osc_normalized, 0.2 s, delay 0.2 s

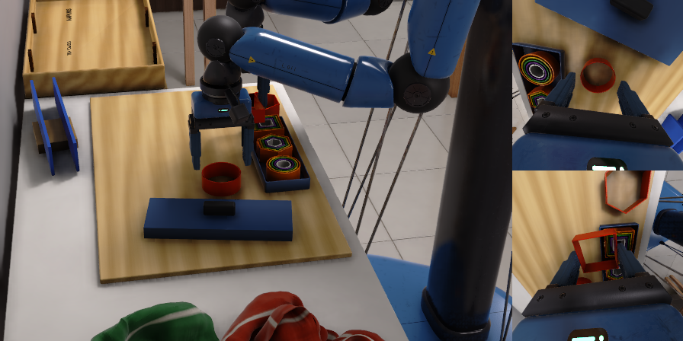R 356 -82 820, 1 0 -100, -99 -10 -1, 68. L 421 79 795, 0 0 -100, 100 -1 0, 78. Base. Camera 611 1307 1550, -17 -83 -53, -98 19 2

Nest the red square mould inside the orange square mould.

[-0.071, 0.011, -0.021, -0.003, -0.005, -0.046, -0.35, 0.000, 0.000, 0.000, 0.000, 0.000, 0.000, -0.66, 0.000, 0.000, 0.000]
